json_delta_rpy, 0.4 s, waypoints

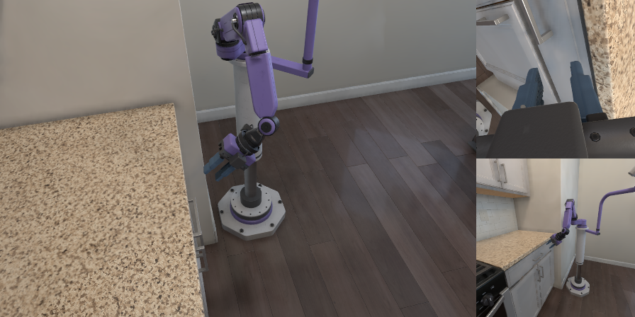R 513 202 143, 47 -55 -68, 40 -56 73, 34. Camera 1056 674 882, -59 -41 -69, -54 84 -4

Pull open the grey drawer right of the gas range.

{"arm": {"position": {"x": 22.1, "y": 17.8, "z": -52.6}, "rotation": {"roll": -8.1, "pitch": -3.1, "yaw": 6.6}}}
